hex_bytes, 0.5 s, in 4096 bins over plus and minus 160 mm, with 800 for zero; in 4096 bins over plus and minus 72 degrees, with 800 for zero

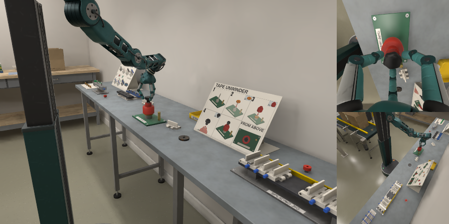R -126 368 1494, 0 100 0, 100 0 -5, 48, tips 0 -33 153, 28 16 152, -28 16 153. Base. Camera 517, 0 30 95, 100 0 0

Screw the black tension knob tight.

7F78067FA7FB8036ACAC2800800800800800800800800800800800800
